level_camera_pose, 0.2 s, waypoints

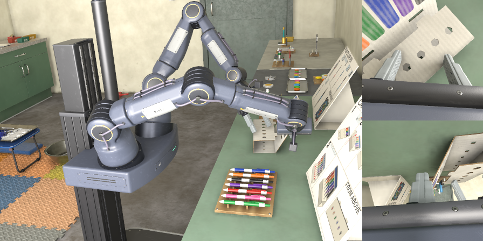R 354 565 1306, 16 64 75, -98 1 21, 0. L 264 572 1426, 34 82 -46, -82 3 -57, 70. Base. Camera 640, -3 34 94, 100 8 0
R589641577516564575402501521000 L566643607534582454418503443070 B500500500

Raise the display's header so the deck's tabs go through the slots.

R583640577507564577400500509000 L566644606534582455417503444070
